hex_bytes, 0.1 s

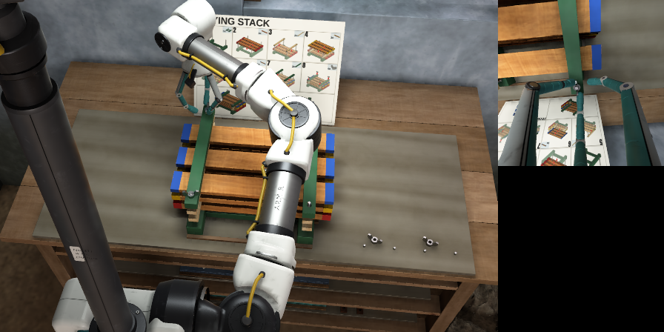R -134 1125 1018, -1 100 -1, -76 0 65, 27, tips 0 -19 199, 18 11 199, -18 8 199. Base. Camera 1302, -1 81 59, 100 1 0

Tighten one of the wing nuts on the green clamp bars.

8068017DC802803794D468008008008008008007EE806807800800800
